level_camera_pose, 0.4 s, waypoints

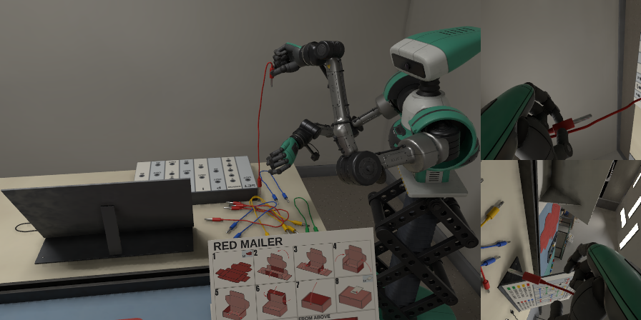R 91 718 1258, -89 46 -6, 4 -5 -100, 27, tips 16 18 106, 16 76 107, 6 43 75, -10 40 66, -22 39 60. L 89 375 1255, -89 44 12, -13 1 -99, 2, tips 18 -34 106, 18 -57 108, 6 -45 62, -10 -44 55, -22 -42 50. Base. Camera 924, 0 48 88, 100 0 0
R523680564411546494504495400027t500500500i500500500m500500500r500500500l500500500 L522594564411544512487501401002t500500500i500500500m500500500r500500500l500500500 B500500500

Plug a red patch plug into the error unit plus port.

R520686563412547496504499400020t501506499i501494499m500500498r500500498l501500499 L522594564411544512487501401000t500492496i502509495m500501501r500501500
